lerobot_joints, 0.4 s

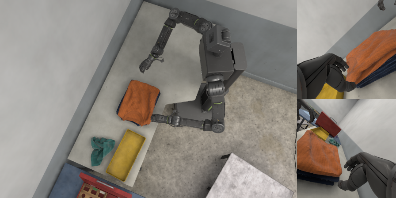R joints 56 50 -92 104 5 -21 64, 522 -96 982, 28 24 -93, 71 60 37, 37, tips 12 15 104, 18 64 105, 3 64 105, -10 64 102, -24 66 91. L joints -17 39 -3 109 42 -26 -6, 460 292 944, 37 -12 -92, -89 26 -38, 40, tips 13 -13 105, 17 -66 105, 3 -66 105, -11 -66 102, -24 -67 92. Torso joints 890. Base. Camera 488 690 2825, 1 -28 -96, -100 6 -3
{"right_j1.pos": 56.0, "right_j2.pos": 49.6, "right_j3.pos": -91.7, "right_j4.pos": 103.7, "right_j5.pos": 5.1, "right_j6.pos": -20.7, "right_j7.pos": 64.3, "right_grip.pos": 45, "right_thumb_x.pos": 12.1, "right_thumb_y.pos": 14.7, "right_thumb_z.pos": 104.2, "right_index_x.pos": 17.6, "right_index_y.pos": 63.7, "right_index_z.pos": 105.5, "right_middle_x.pos": 3.3, "right_middle_y.pos": 64.0, "right_middle_z.pos": 105.3, "right_ring_x.pos": -10.3, "right_ring_y.pos": 64.1, "right_ring_z.pos": 101.9, "right_little_x.pos": -23.6, "right_little_y.pos": 66.0, "right_little_z.pos": 91.5, "left_j1.pos": -17.3, "left_j2.pos": 39.5, "left_j3.pos": -2.9, "left_j4.pos": 108.9, "left_j5.pos": 42.0, "left_j6.pos": -26.4, "left_j7.pos": -5.9, "left_grip.pos": 50, "left_thumb_x.pos": 12.8, "left_thumb_y.pos": -12.9, "left_thumb_z.pos": 104.7, "left_index_x.pos": 17.4, "left_index_y.pos": -66.0, "left_index_z.pos": 105.1, "left_middle_x.pos": 3.2, "left_middle_y.pos": -65.8, "left_middle_z.pos": 105.0, "left_ring_x.pos": -10.8, "left_ring_y.pos": -66.0, "left_ring_z.pos": 101.7, "left_little_x.pos": -23.6, "left_little_y.pos": -67.2, "left_little_z.pos": 91.7, "t1.pos": 890.2, "forward.pos": 0.0, "left.pos": 0.0, "turn_left.pos": 0.0}

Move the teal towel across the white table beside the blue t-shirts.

{"right_j1.pos": 56.0, "right_j2.pos": 49.7, "right_j3.pos": -91.7, "right_j4.pos": 103.8, "right_j5.pos": 5.1, "right_j6.pos": -20.7, "right_j7.pos": 64.3, "right_grip.pos": 46, "right_thumb_x.pos": 12.1, "right_thumb_y.pos": 14.5, "right_thumb_z.pos": 104.2, "right_index_x.pos": 17.7, "right_index_y.pos": 64.0, "right_index_z.pos": 105.1, "right_middle_x.pos": 3.6, "right_middle_y.pos": 64.2, "right_middle_z.pos": 104.8, "right_ring_x.pos": -10.3, "right_ring_y.pos": 63.4, "right_ring_z.pos": 101.8, "right_little_x.pos": -23.5, "right_little_y.pos": 66.1, "right_little_z.pos": 91.5, "left_j1.pos": -17.8, "left_j2.pos": 40.9, "left_j3.pos": 0.7, "left_j4.pos": 111.9, "left_j5.pos": 41.7, "left_j6.pos": -32.5, "left_j7.pos": -3.1, "left_grip.pos": 50, "left_thumb_x.pos": 13.0, "left_thumb_y.pos": -12.3, "left_thumb_z.pos": 103.9, "left_index_x.pos": 17.4, "left_index_y.pos": -65.9, "left_index_z.pos": 105.1, "left_middle_x.pos": 3.2, "left_middle_y.pos": -65.7, "left_middle_z.pos": 105.0, "left_ring_x.pos": -10.8, "left_ring_y.pos": -65.2, "left_ring_z.pos": 102.4, "left_little_x.pos": -23.5, "left_little_y.pos": -67.4, "left_little_z.pos": 91.7, "t1.pos": 889.9, "forward.pos": 0.0, "left.pos": 0.0, "turn_left.pos": 0.0}
